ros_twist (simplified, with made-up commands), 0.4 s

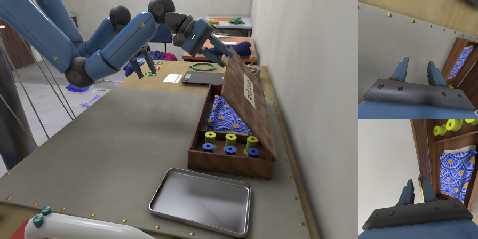R 719 -380 230, 77 -31 -56, -52 21 -83, 25. L 499 -105 113, 36 -14 -92, 86 -34 38, 50. Base. Camera 477 -1044 411, 14 87 -48, 99 -16 -1

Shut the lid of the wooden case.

right_twist: {linear: {x: -0.124, y: 0.048, z: -0.178}, angular: {x: 0.01, y: -0.02, z: 0.00}}
right_gripper: {position: 0.025}
left_twist: {linear: {x: 0.000, y: 0.000, z: 0.000}, angular: {x: 0.00, y: 0.00, z: 0.00}}
left_gripper: {position: 0.050}
cmd_vel: {linear: {x: 0.000, y: 0.000}, angular: {z: 0.000}}
